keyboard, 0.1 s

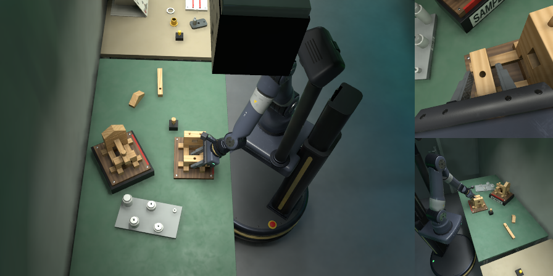R 63 1545 806, -67 75 -1, -2 0 100, 46. Base. Camera 1620, 7 86 51, 100 -8 0

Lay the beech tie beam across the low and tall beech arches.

> r11
